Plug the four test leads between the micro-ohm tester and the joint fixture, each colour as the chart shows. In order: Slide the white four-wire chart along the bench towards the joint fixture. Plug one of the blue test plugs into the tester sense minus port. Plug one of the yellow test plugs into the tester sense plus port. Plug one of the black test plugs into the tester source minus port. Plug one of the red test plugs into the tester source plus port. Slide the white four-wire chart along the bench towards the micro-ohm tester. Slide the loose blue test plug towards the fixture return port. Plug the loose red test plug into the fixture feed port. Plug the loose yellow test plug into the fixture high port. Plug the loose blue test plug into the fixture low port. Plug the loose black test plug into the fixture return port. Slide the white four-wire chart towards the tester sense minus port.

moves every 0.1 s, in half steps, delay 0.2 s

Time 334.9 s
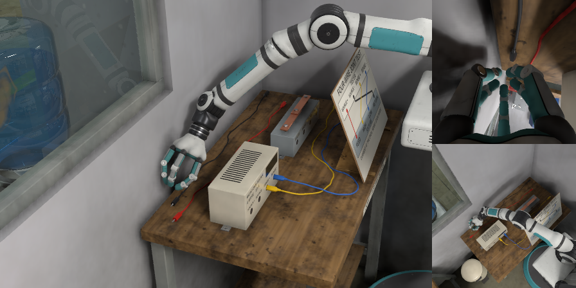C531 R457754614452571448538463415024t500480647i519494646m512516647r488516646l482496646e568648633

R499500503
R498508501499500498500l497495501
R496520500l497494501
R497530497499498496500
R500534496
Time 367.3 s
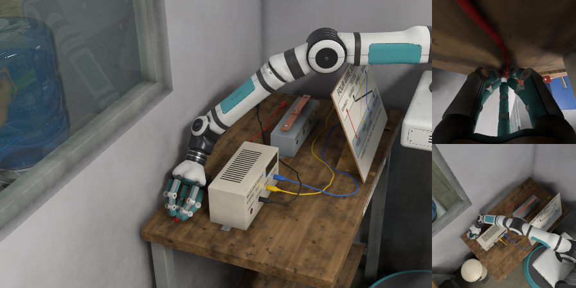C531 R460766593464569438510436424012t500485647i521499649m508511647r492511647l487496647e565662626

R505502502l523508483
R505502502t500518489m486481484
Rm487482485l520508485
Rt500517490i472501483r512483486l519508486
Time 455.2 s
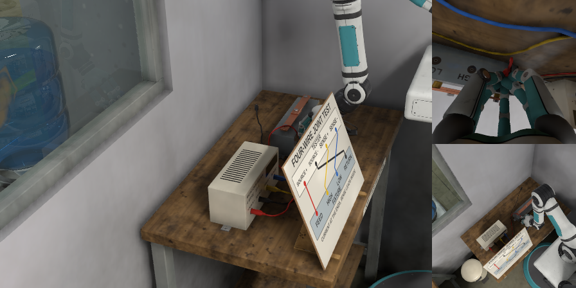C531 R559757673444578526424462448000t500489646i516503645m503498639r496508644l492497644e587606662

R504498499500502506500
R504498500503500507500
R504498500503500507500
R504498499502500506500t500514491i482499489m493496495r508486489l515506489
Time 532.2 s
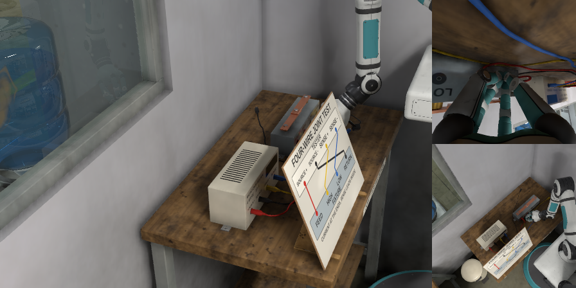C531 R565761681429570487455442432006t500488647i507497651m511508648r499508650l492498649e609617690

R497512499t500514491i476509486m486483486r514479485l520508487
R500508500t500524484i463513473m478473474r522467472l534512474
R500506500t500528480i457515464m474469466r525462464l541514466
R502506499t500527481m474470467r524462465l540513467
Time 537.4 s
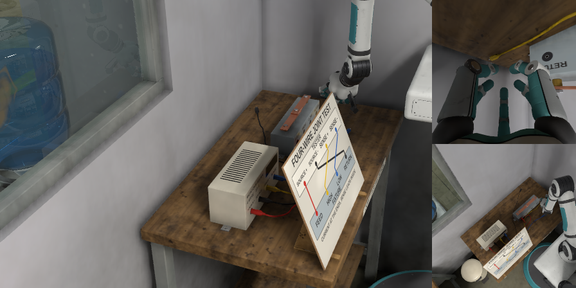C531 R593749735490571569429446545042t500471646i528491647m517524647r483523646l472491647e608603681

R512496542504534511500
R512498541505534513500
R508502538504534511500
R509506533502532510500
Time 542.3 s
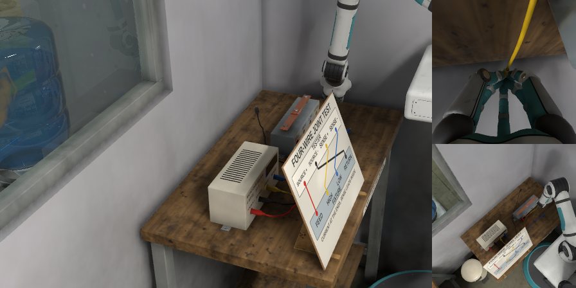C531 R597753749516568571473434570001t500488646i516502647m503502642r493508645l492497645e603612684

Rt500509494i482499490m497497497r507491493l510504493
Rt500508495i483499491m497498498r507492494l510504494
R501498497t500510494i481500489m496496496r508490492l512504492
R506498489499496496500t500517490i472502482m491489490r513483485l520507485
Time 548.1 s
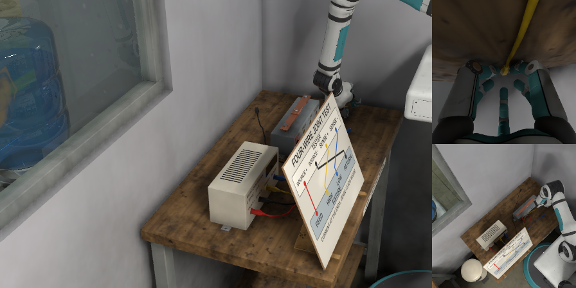C531 R605765745539569560494436577037t500476645i526492646m516522647r483522646l474492647e599623685

R499506498t500507502i490502501m493490500r507491500l511504500
R499506498t500508501i488502500m495493500r507491500
R499506498t500504501i492499499r503496500
R501506497502502499500t500504500i489498498m497497499r503496499l504501499
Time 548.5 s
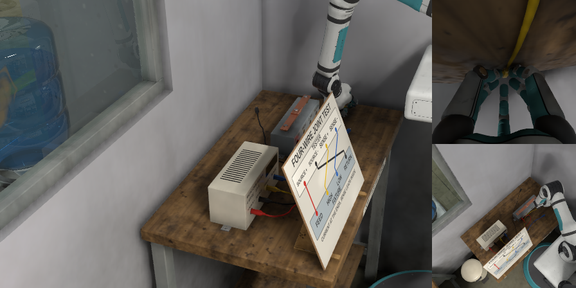C531 R604765744539569560494436577018t500484646i521498648m510513647r490514647l484495647e598624685

R499504498t500508496i482499492m492490494r507491494l512504494
R499506498500500500500t500514492i472501485m487482487r512483487l521506487
Rt500515490i471501483m487482486r513483486l521507486
R501506497t500512493i476499487m490486489r510487490l516505489
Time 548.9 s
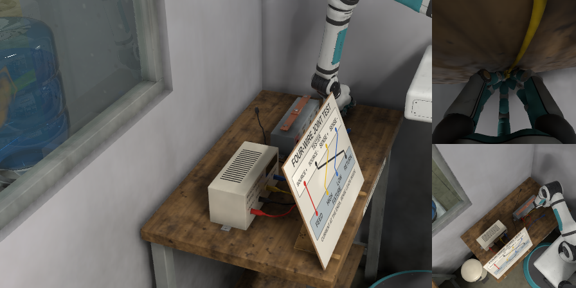C531 R604766744540569561495436576005t500489646i519503648m506508646r494509646l490497646e597625684

Rt500510494i479498489m491487491r508489492l513505492
Rt500509495i480497491m492488492r507490493l512504493
Ri481497491m493489492l511504493
Rt500508496i482496492m493490493r506491494l510504494
R501504497t500507496i483496492m494491494r506492494l509503494
R501500497i484496493r505493495l508503495
R501494497t500506496i485495493m495492495
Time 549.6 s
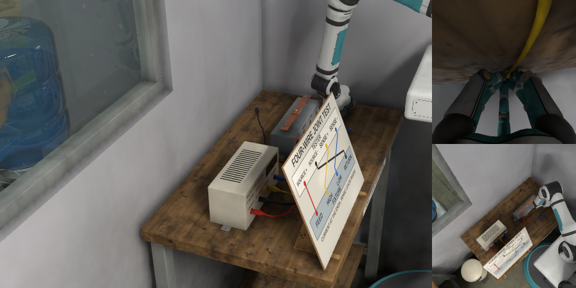C531 R603766744540568561494435576005t500489646i517504647m505508646r494508646l491497646e597626684

R501486497t500506497m495493496r504494496l507503496
R502476499i486496494m496494496l507503496
R502468499i486497494m496494496r505494496l508503495
R502462499t500504498i489497496m498498498r504496498l505502497
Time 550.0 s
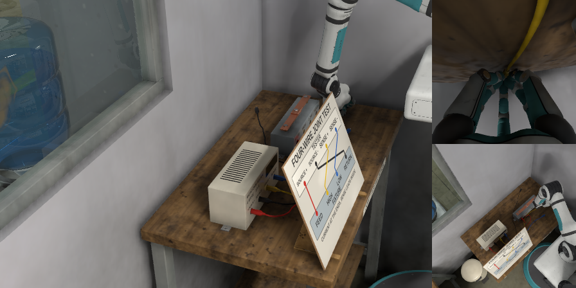C531 R603765743540569561494436576004t500489646i516502647m505506645r493508646l491497646e597624684

R502460499t500503498i491496496m499499499r502498498l503501498
R502462499
R502472499i491497496
R502480499r503497498
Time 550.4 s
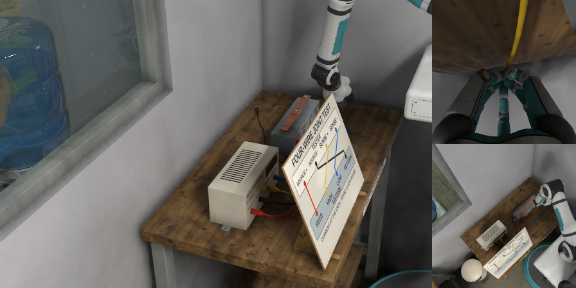C531 R603757743540569561494436577005t500488647i517501648m505505645r493509646l490496646e599617682

Ri490497496l504502498
R502496499t500505498r504496498
Rl505502497
hold
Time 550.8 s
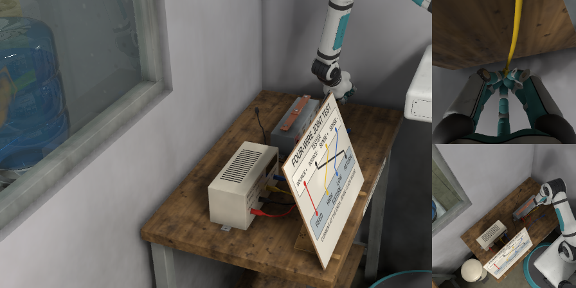C531 R603753743540569561494436577005t500488647i517500648m505505645r493509646l490496646e600613681

R501500497t500505497i488498495m498498498r504495496l506502496
R503504490500496500500t500506496i487498494m497497497r505494495l507503496
R506508483500492500500t500506497
R506512478502488499500t500507497i486499494m496497498r505493496l508503496
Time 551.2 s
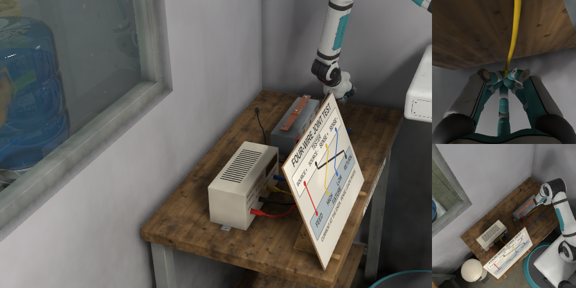C531 R603754743539569561494436576004t500488646i517500648m504505644r493509646l491497646e599614681

R506516476502486499500t500508496i484499493m496495497r506492495l509503495
R508516476500486500500t500506496i487498494m497498498r505494496l507503496
R508514476498488501500t500507496i485499493m496496497r506493495l508503495
R506514478499488503500t500509495i484499492m495495496r507491494l510504494
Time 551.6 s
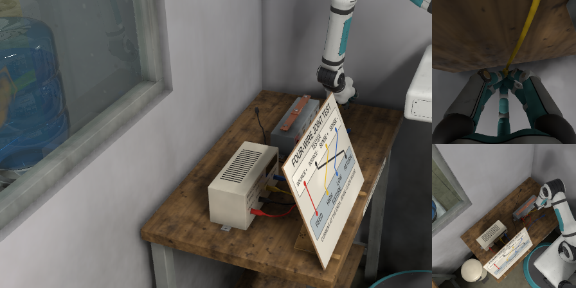C531 R604757739534568565487435575003t500488647i516501648m504504644r493508646l491497646e598615681

R507512480499490503500i483500491r507490493l511504493
R506506487m495495496
hold
hold
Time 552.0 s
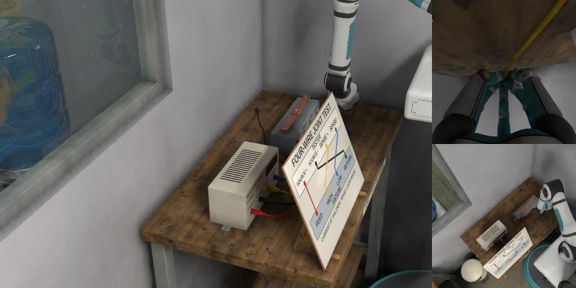C531 R605760734529569566482436575002t500488647i516501648m503503643r493508646l491496646e598616681

hold
hold
hold
R503498501
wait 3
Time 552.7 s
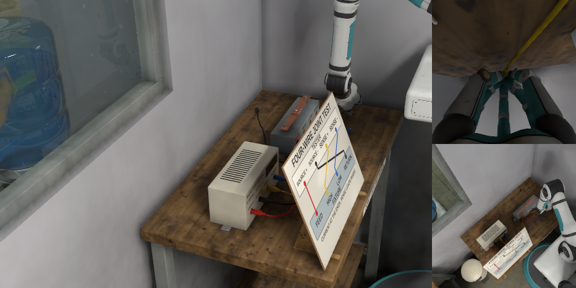C531 R605760734529569566482436575002t500488647i516501648m503503643r493508646l491496646e598616681

R505494491499494496500
R511490483498490494500
R514486475495484493500
R518482469494480490500
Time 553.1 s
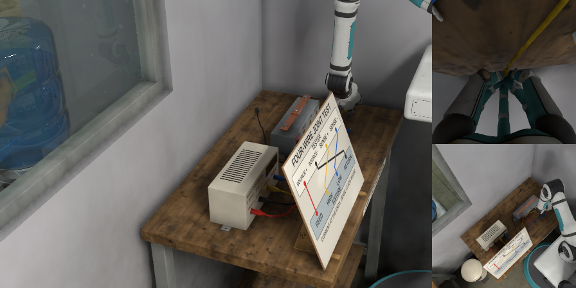C531 R606759733528569567479437575002t500488647i516501648m503503643r493508646l491496646e598615681

R520480464491478488500
R520480458491474488500
R519478454491472488500
R516478453491470488500
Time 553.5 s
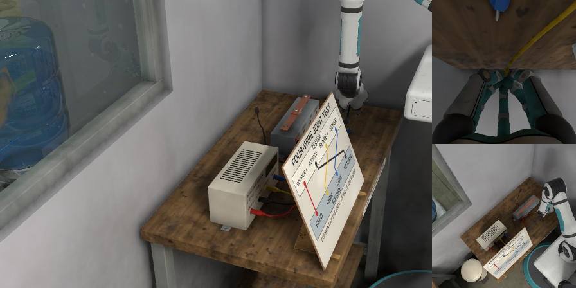C531 R609756726523571567463443573002t500488647i516501648m503503643r493508646l491496646e599610680

R512482454492470490500
R509484456490470491500
R506484455491470493500
R501484454491470493500
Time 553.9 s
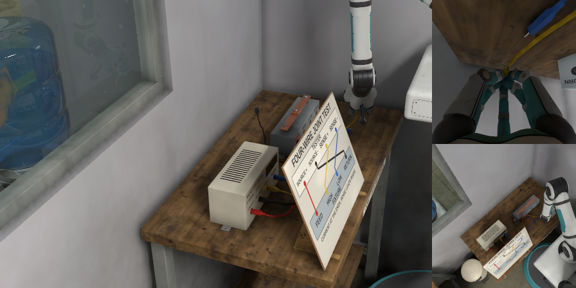C531 R611751715512575565440453565002t500488647i516501648m503503643r493508646l491496646e602603676

R498486456491470493500
R496488457493468494500
R493490455494468496500
R490494457492468497500
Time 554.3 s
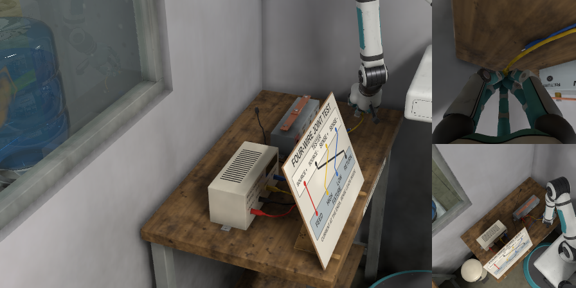C531 R610748705501578562424460551002t500488647i516501648m503503643r493508646l491496646e603598674

R481498462492468497500
R476502466493468498500
R471506470494468500500
R468508474496468501500t500510494i482500490m495495495r508490492l511505492
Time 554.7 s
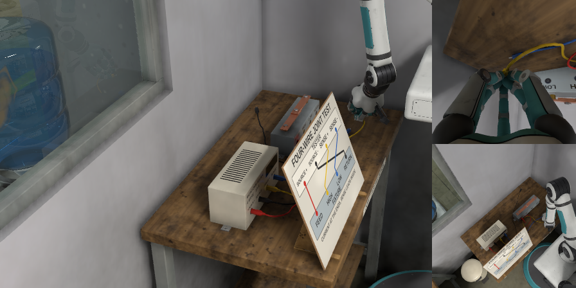C531 R607748697490581558414464536002t500488647i516501648m503503643r493508646l491496646e602597672

R465506477496466501500t500510495i483499491m496496496r507491493l511504493
R466504479496466501500
R466500479497468503500t500510494m496496496r508490492
R466496479498468505500t500509495m496496497r507491493
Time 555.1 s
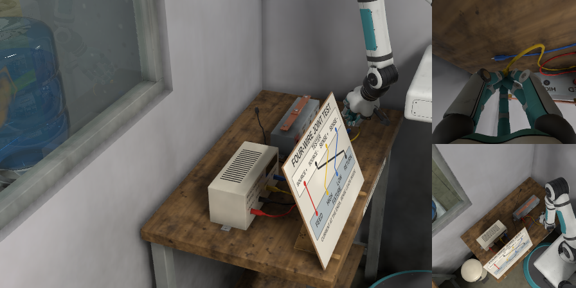C531 R598750692477583551407465515001t500488647i516501647m503502642r494508646l491496645e601598672

R465492482498466507500
R466490483498466507500t500511494i481500490m495495496r508489492l512505492
R464488484501468508500t500512493i480500489m494494495r509488491l514505491
R463486487501470508500t500513492i478501487m493492493r510487489l515506489
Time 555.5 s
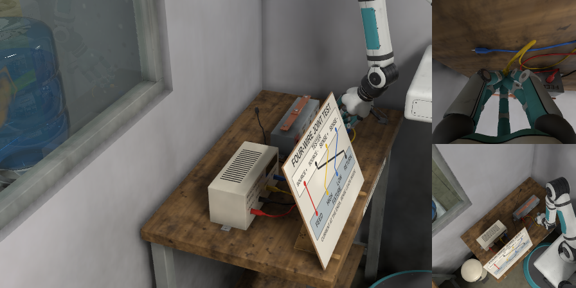C531 R590749687462582542408462492001t500488647i516501647m503502642r494508646l491496645e602597672

R459492494504470509500
R456498502504472509500t500511493i481500489m495495495r508489491l513505491
R461502505503476507500t500510494i483499491m496497497r507490493l511504493
R468502506503480507500t500509495m497498498r507491494l510504494
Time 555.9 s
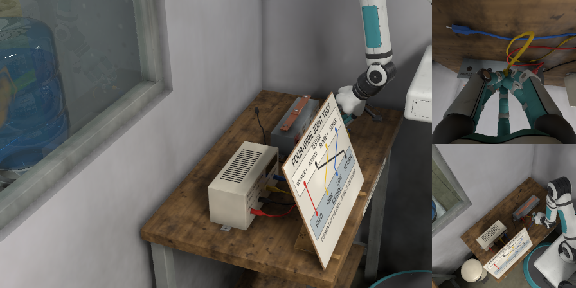C531 R579747685447578533416457468000t500489646i516502647m502501641r494508645l492497645e604597674

R478502504502486506500
R486500501501490504500
R492500501
R497500499501498502500
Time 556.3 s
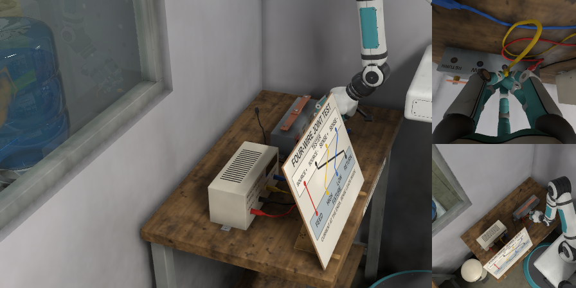C531 R573748686441576528421454458000t500488646i516502647m502501641r494509646l491497645e604599676

R502498499
hold
hold
hold
